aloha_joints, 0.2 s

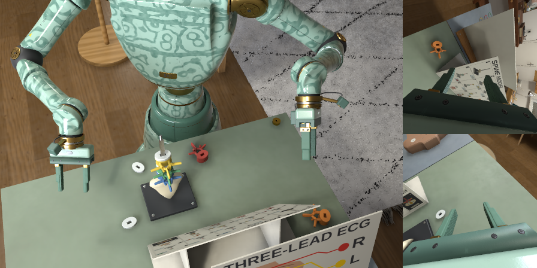R joints 54 36 -61 100 51 -81 -108, 594 -171 145, 63 9 -77, 15 -99 0, 61. L joints -9 55 26 132 67 -91 -55, 445 457 267, 72 17 -68, 69 -28 66, 68. Torso joints 325. Base. Camera 1144 300 1218, -59 -11 -80, -19 98 0
[-0.161, 0.951, 0.454, 2.310, 1.169, -1.592, -0.958, 0.61, 0.949, 0.635, -1.063, 1.749, 0.887, -1.406, -1.882, 0.55, 0.325, 0.000, 0.000, 0.000]

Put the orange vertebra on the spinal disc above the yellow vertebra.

[-0.071, 0.848, 0.380, 2.268, 1.082, -1.684, -0.542, 0.61, 0.950, 0.635, -1.063, 1.751, 0.889, -1.408, -1.882, 0.55, 0.324, 0.000, 0.000, 0.000]
